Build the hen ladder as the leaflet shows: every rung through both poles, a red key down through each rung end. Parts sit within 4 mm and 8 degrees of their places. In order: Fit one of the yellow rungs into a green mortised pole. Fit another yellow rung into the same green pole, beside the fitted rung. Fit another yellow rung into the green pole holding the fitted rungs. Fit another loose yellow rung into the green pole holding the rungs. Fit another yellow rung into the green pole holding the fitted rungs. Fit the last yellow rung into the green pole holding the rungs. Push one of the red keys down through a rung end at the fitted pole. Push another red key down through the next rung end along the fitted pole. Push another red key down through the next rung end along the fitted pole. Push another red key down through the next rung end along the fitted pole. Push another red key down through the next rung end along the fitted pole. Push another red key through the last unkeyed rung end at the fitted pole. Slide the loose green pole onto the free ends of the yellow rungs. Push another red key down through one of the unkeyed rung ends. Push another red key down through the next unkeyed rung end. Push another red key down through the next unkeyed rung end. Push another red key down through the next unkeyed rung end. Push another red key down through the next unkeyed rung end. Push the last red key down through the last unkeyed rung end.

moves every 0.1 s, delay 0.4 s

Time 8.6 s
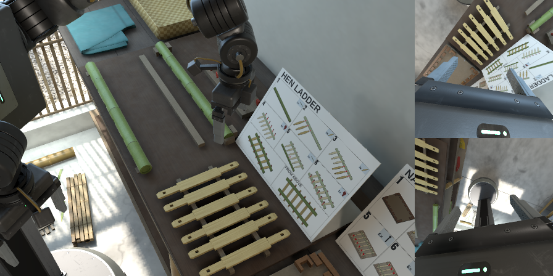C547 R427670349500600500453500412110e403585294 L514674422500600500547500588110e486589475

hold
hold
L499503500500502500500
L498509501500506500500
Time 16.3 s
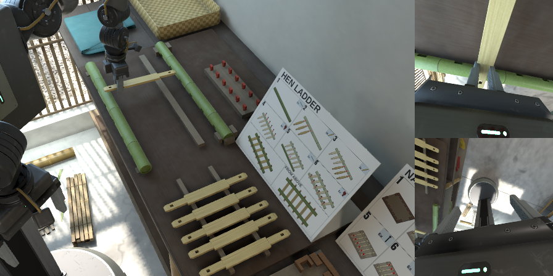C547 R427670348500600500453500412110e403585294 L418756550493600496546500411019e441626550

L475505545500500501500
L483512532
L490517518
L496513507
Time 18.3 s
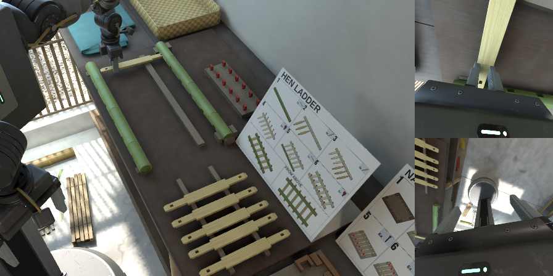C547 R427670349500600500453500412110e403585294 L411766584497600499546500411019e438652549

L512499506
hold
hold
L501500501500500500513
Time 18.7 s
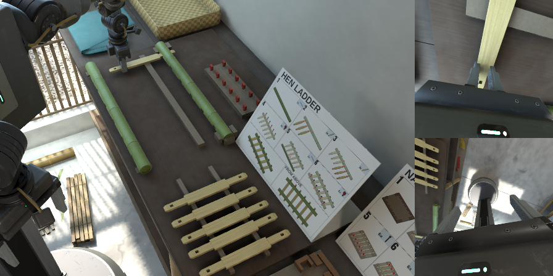C547 R427670349500600500453500412110e403585294 L419768588500600500546500411019e438653549

hold
hold
hold
L500498499
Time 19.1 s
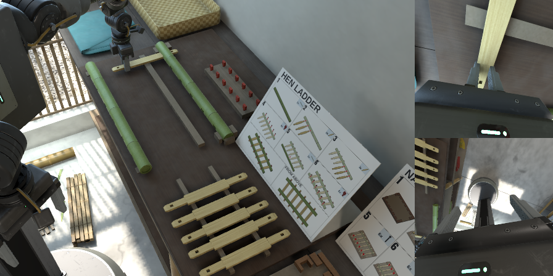C547 R427670348500600500453500412110e403585294 L420767588499600500546500411019e438653549

L499486499
L500474497
L506474485
L512484469
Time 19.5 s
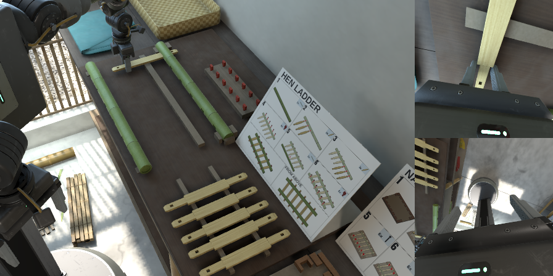C547 R427670349500600500453500412110e403585294 L421767589499600500546500411032e438653549

L517493455
L519497448
L520499444
L520500445
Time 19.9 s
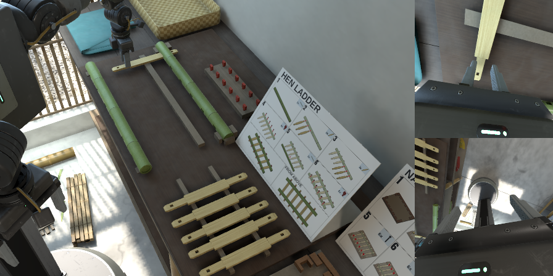C547 R427670349500600500453500412110e403585294 L423759583500600500546501411032e442639549

L520500446
L520500446
L520501445
L521501445
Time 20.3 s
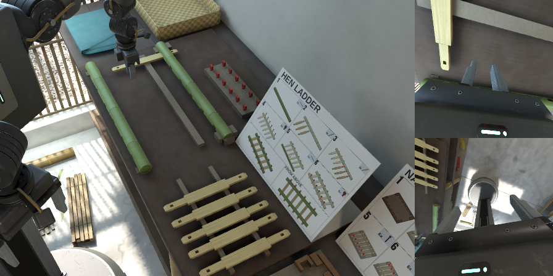C547 R427670348500600500453500412110e403585294 L431758561500600501546501411032e444628549

L521500445
L520500445
L520501445
L520501446
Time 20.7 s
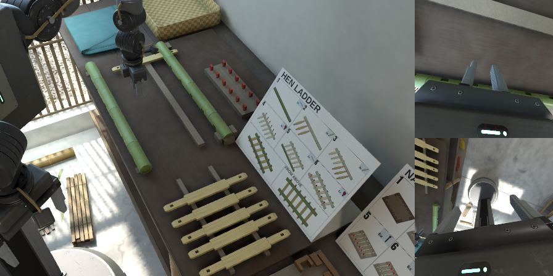C547 R427670349500600500453500412110e403585294 L439758541500600500546501411032e445626548

L521501445
L521500445
L521500445
L521501446
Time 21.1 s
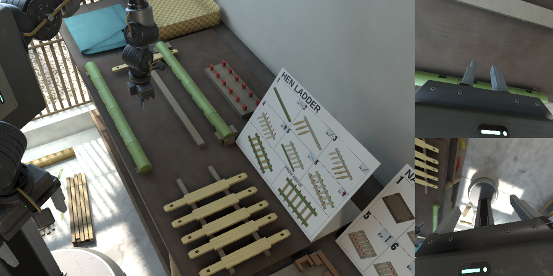C547 R427670349500600500453500412110e403585294 L448758516499600500546500411032e448633547

L520501445
L520500445
L520500446
L520501446
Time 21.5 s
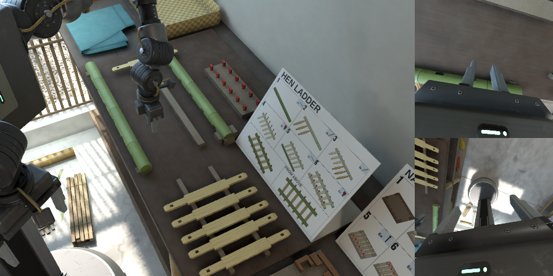C547 R427670349500600500453500412110e403585294 L458758494500600500546500411032e454648542

L520501445
L520500445e532522449
L520500445e535509445
L520500445e536499443
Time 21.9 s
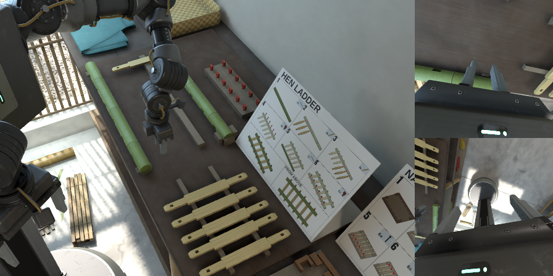C547 R427670349500600500453500412110e403585294 L466759471499600500546500411032e464664527

L519500446e533493442
L519500449500499500500e529490444
L516499458e519493455
L511500469e511498468
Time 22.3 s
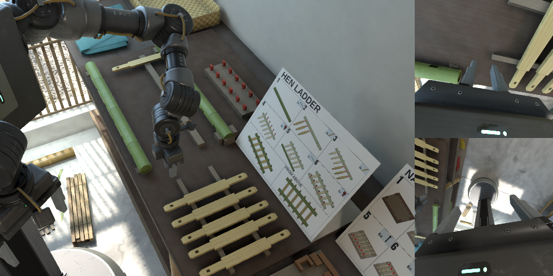C547 R427670349500600500453500412110e403585294 L474759452499600500546500411032e474670512

L505500484e504501484
hold
hold
hold
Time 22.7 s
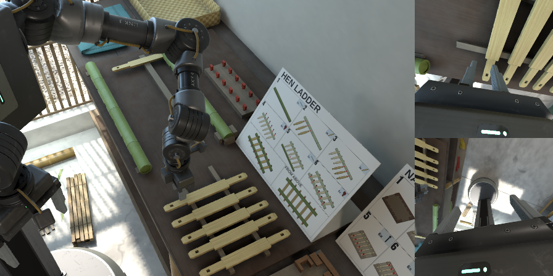C547 R427670348500600500453500412110e403585294 L482759431499600500547501412032e487667487

L500511500
L500522500
L500524500
L500517501
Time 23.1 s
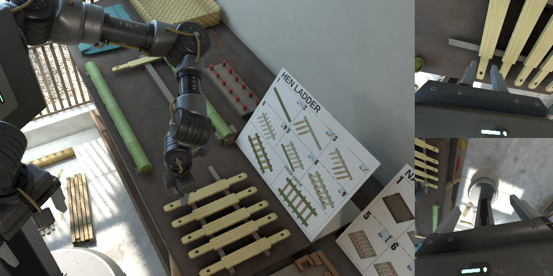C547 R427670349500600500453500412110e403585294 L482759430499600500547500412032e487667486

L500509501
hold
L500500500
L500499500500500500468
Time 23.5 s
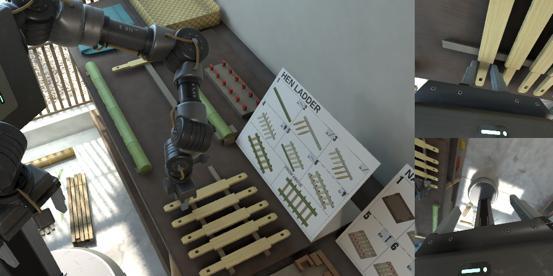C547 R427670348500600500453500412110e403585294 L482767430499600500547501412032e485672485

hold
L500500500
hold
hold
hold
